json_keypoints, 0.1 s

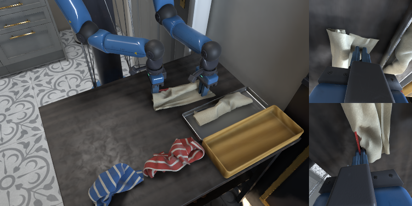R 464 43 32, 0 0 -100, 98 -18 0, 3. L 550 241 13, 1 0 -100, 100 0 1, 9. Base. Camera 1104 -284 790, -58 30 -76, 46 89 -1
{"right": {"points": [464.3, 42.7, 152.2, 452.9, 44.8, 32.2, 475.7, 40.6, 32.2]}, "left": {"points": [549.3, 240.9, 133.2, 564.9, 241.2, 13.3, 535.5, 241.2, 13.1]}, "base": [0.0, 0.0, 0.000]}

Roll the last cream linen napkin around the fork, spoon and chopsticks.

{"right": {"points": [465.9, 47.5, 150.9, 453.6, 49.9, 30.9, 477.7, 45.6, 30.8]}, "left": {"points": [549.3, 241.0, 130.9, 565.1, 241.2, 11.0, 535.4, 241.2, 10.8]}, "base": [-0.1, 0.0, 0.000]}
